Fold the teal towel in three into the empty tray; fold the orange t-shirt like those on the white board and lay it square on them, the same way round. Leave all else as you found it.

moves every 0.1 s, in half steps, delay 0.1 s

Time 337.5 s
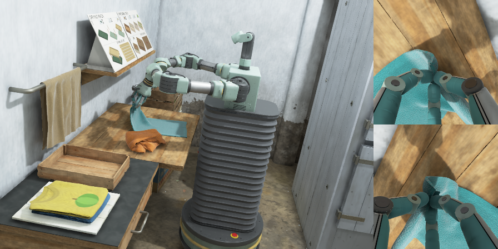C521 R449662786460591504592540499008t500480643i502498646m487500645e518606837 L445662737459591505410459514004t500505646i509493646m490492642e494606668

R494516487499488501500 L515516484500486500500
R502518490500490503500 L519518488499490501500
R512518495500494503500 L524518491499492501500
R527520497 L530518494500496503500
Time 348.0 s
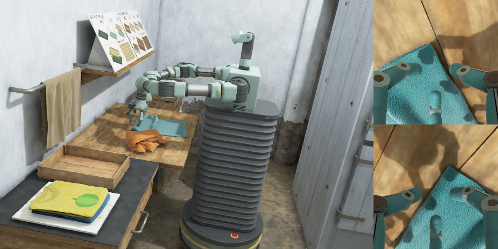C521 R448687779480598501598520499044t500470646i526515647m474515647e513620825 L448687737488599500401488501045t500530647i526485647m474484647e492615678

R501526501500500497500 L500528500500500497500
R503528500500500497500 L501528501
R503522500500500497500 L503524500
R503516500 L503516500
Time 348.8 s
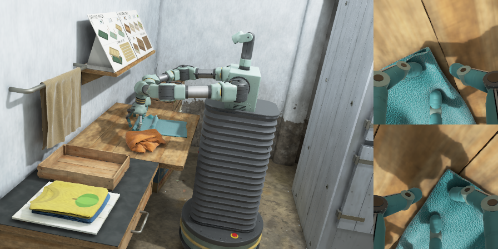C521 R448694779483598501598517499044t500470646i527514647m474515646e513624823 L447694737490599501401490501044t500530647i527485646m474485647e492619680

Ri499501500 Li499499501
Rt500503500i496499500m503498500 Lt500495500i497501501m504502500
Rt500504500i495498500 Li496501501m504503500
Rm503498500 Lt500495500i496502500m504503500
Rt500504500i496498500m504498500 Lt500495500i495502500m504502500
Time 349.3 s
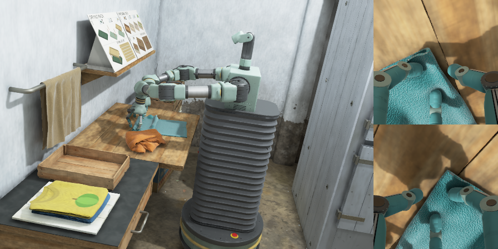C521 R448694779483599501599517499038t500473646i524513646m476514646e513624822 L448694737490599500401490501038t500526647i525487647m476487647e492619680

Rt500504500i496498500 Lt500495500i495502500m505502500
Ri496498500m504498500 Lt500495500m505502500
Rt500504500i495498500m505498500 Lt500495500i496502500m505503500
Rt500504501i495498500m505498500 Lt500495500i496502500m506503499
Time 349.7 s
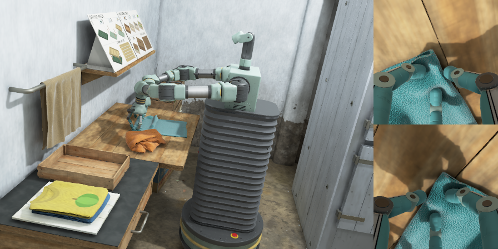C521 R448694779483599501599517499032t500477646i521511647m477513647e512624822 L448694737490599501401490501030t500521647i521489646m478488647e492619680

Rt500504501i495498500m506497500 Lt500495500i496502500m502501499
Rt500504500i495498500m506497499 Lt500495500i496502500
Rt500506500i494498500m502500499 Lt500494500i495502500
Rt500506500i494497500 Lt500494500
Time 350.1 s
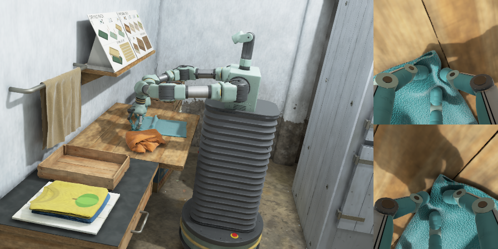C521 R448694779483599500599517499024t500483647i517509647m479511648e512624822 L448694737490599501401490501022t500514647i517491646m478489647e492620680

Rt500505500i493497499 Lt500494500i495502500m501500500
Rt500506499i494497499 Lt500494500i495502500
Rt500506499i494497499 Lt500494499
R503500503t500505500i494497500 Lt500493499i497501500
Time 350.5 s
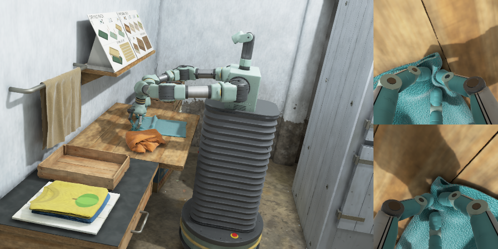C521 R448694779483599500599517499017t500489647i512506647m478512647e512624822 L447694737490599501401490501017t500509648i514492647m478488647e492619680

Rt500504500i494497499 Lt500493496i493504496m507503497
Rt500505500i494497499 Lt500483490i481512488m521511490
Rt500506500i493496499 Lt500475482i471518477m531517480
Rt500507499 Lt500473481i469520475m532517479
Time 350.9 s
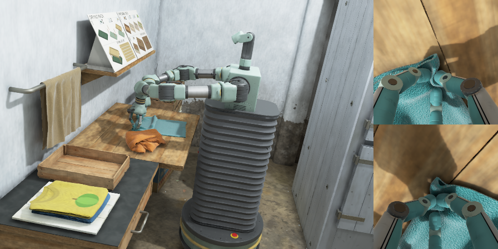C521 R448694779483599500599517499012t500493647i508504648m477511647e513624823 L447694738490599501401490501012t500505647i512491646m481490646e492620680

Rt500503499i496498498 Lm528514481
Rt500513492i483490489m517492493
Rt500523485i472483477m529486484
Rt500528479i465479467m533483477
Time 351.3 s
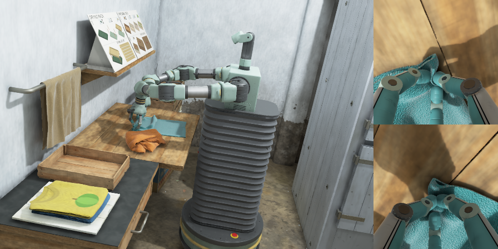C521 R448694779483598500598517499004t500496647i505505648m483508645e513624823 L447694738490599501401490501007t500504646i511490646m485494644e492620680

Rm527486481
Rt500526481i467478468 L504502496
hold
hold
hold
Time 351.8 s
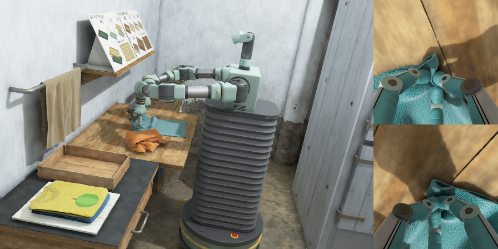C521 R448694779483598500598517500000t500498646i505506648m487506643e513624823 L447694738490599501401490502007t500504646i511490646m485494644e492620680

R504502504
L504502496
hold
hold
L506502495
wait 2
R505502506 L504504496
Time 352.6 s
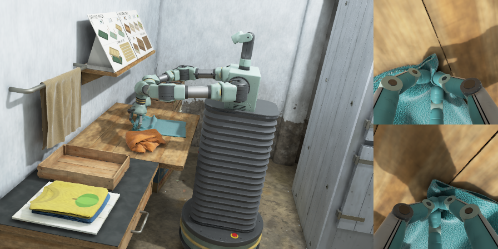C521 R448694779483598500598517500000t500498646i505506648m487506643e513624823 L448694738490599501401490502007t500504646i511490646m485494644e492620680

hold
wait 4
R504498504 L504500496
R507494505 L507496496
R508488503 L509488498
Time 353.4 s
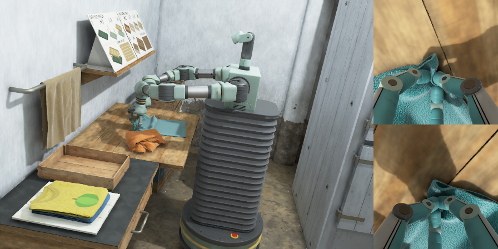C521 R449694779483598500598517500000t500498646i504506648m487506643e513624823 L448694738490599501401490502007t500504646i511490646m485494644e492619680

R508482503 L511482498
R510474502 L510474499500500503500
R511470501 L510470499
R511470501 L510470499
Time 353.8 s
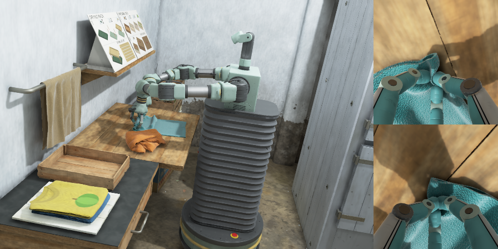C521 R449691779483599500599517500000t500498646i504506648m487506643e513622824 L449692738489599501401489502007t500504646i511490646m486494644e492618679

R508474500 L510472499
R507478499 L508478500
R506484500 L506482500500500503500
hold
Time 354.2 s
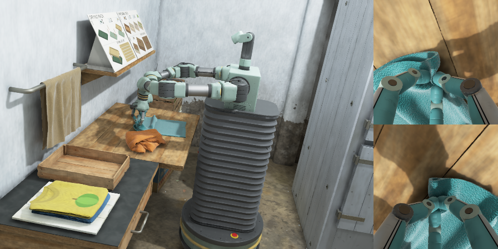C521 R451687778483598501598517499000t500498646i504506648m488505643e513619825 L451687738489599501401489502007t500504646i511490646m486494644e492615677

hold
R503496500
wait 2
R507490499 L507490499
R511480501 L513480499
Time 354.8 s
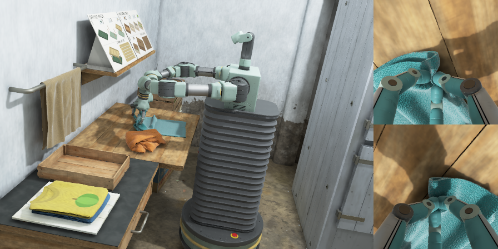C521 R451686778483599501599517499000t500498646i504506648m488505643e513619826 L451686738488599501401488502007t500504646i511490646m486494644e492614677

R516472499501500499500 L518470499
R518466499 L521466500501500501500
R521464500 L523464498
R524462500 L523462498
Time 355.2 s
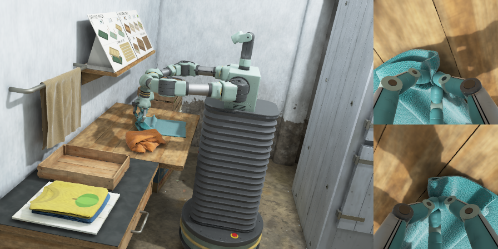C521 R453682778483599501599517499000t500498646i504506648m488505643e513616827 L453683738487599501401487502007t500504646i511490646m486494644e492612676

R527458500501500499500 L527458500501500501500
R530454500 L530454500
R533450500 L534450499501500501500
R537446499500500497500 L534446499501500501500
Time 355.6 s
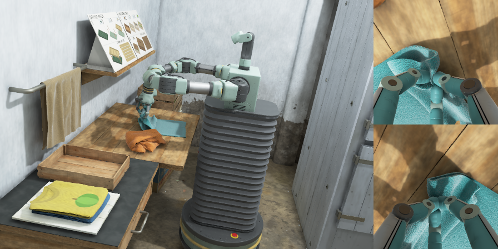C521 R458674778484599502599516500000t500498646i504506648m488505643e514610830 L458675738486599502401486501007t500504646i511490646m486494644e493606672

R540442499500502497500 L538442500
R544440498501504499500 L541440500500504503500
R552436498500508500500 L548436499499506501500
R559434500499510499500 L552434498499510501500
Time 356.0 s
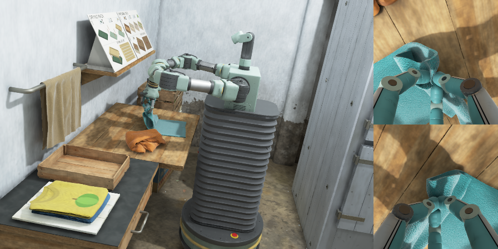C521 R465664778485599502599515498000t500498646i504506648m488505643e516603834 L464665738485599503401485503007t500504646i511490646m486494644e494599669

R565428500499510499500 L557430500499510499500
R569426499499510499500 L557426500499512499500
R569424499500512500500 L550422501497512500500
R568422497497514500500 L543422499497512500500
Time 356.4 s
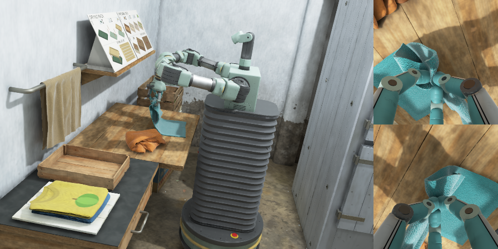C521 R476652778485599503598515492000t500498646i504506648m488505643e520595838 L474652738485599503402485509007t500504646i511490646m486494644e496590667

R565420497497518500500 L533420500497518500500
R563418494496524498500 L524418500497524500500
R561418493497530500500 L518416499496530501500
R558416490494532500500e511460498 L514416501494532500500
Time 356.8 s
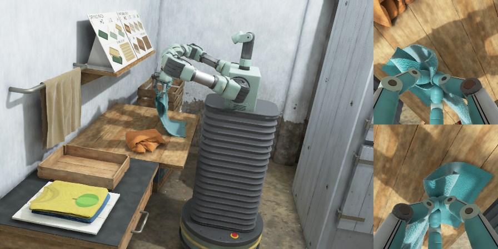C521 R488638777485599502597515479000t500498646i505506648m488505643e523586840 L479638738485599503403485521007t500504646i510490646m486494644e499580667

R557416488496532501500e510460493 L513416502494532500500
R553418487494532500500 L510418502496532501500
R549424485496534501500 L508424503494534503500
R543428482494536503500 L504428504494536503500
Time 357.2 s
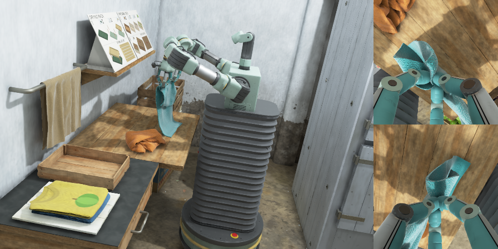C521 R497623775485599502590515460000t500498646i505506648m488505643e525579839 L481623738485599503410485541007t500504646i510489646m485494644e503570668

R542432481494538503500 L498432507493538504500
R541436476493540504500 L493434507494540505500
R539438475493540504500 L490438509494540505500
R537442472493540504500 L487440512494540505500
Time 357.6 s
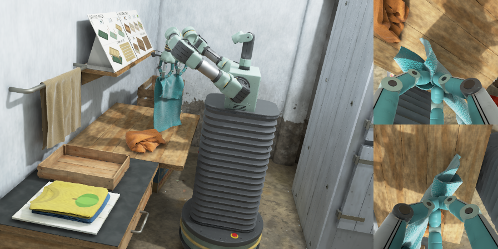C521 R504611771483599502578515439000t500498646i505506648m488505643e527571835 L480611740483599503423485562006t500504646i510489646m485494644e507562671

R531446472493540504500 L485446514493540507500
R525450471493540504500 L485450514493540507500
R517458471493540504500 L487458515491540505500
R513462472493540504500 L487464515493540504500
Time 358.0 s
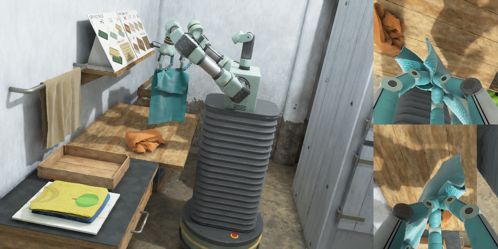C521 R509603767481598503562514423000t500498646i505506648m488505643e527567831 L478603742481598503438486577006t500504646i509489646m485495644e510558674

R507468472493540504500m523489483 L488468516493540504500
R505472473493538504500m522489484 L491472517493538504500
R504474472493536504500 L492474518491538505500
R505476473493536504500 L493476520491536505500
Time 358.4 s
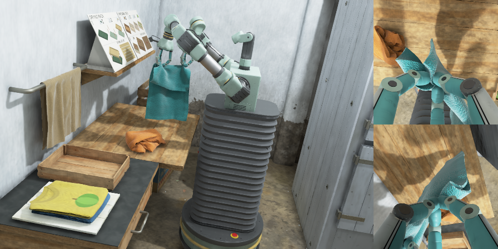C521 R510597761480598503538511408000t500499646i505506648m490504642e527562824 L475597745480598503462489592006t500503646i509488645m485495644e512554680

R504478475491534505500 L493476520494536505500
R504480475493534504500 L495478521494534505500
R502482476493532504500 L496482520494532505500
R502484476493530504500 L496484520493530504500
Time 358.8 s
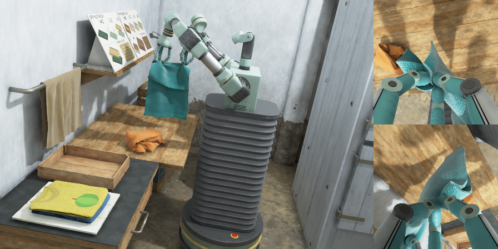C521 R510593757478598503520508402000t500499646i505506648m490504642e527560820 L473593748478597504481492598006t500503646i509488645m485495644e513552683

R502488479493528504500 L495488518494528503500
R502490479494526503500 L495490518494526503500
R504492480494524503500e499492482 L496492517494524503500
R504492480496522504500 L498492515496522504500
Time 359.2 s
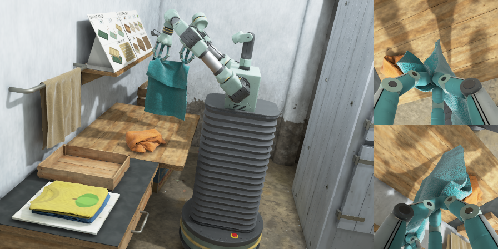C521 R510591753477597503501504400000t500499646i505506648m490505642e526559816 L472591752476597504499496600006t500503646i508488645m485496644e514551687

R504494483496520504500 L499492514497520503500
R503496486497516503500 L499494514497516503500
R503496492497510500500 L500496508499510501500
hold
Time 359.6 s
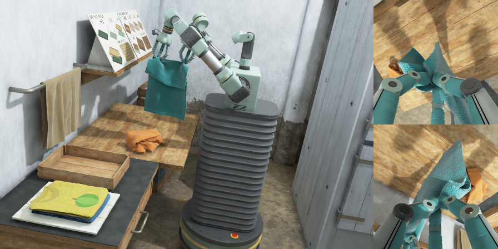C521 R510591750475597504487501401000t500499646i505506648m490505642e526558812 L471590755475597504513499599006t500503646i508488645m485496644e514550691

hold
hold
R504498499 L503498500
hold
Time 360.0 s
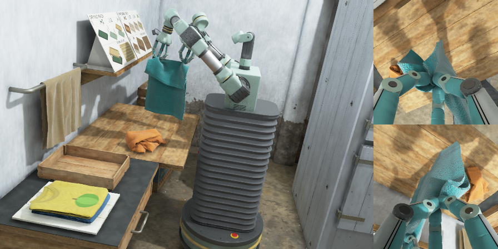C521 R510591750476597504486500401000t500499646i505506648m490505642e526558812 L471591755475597504514499599006t500503646i508488645m485496644e514550691

hold
hold
hold
hold
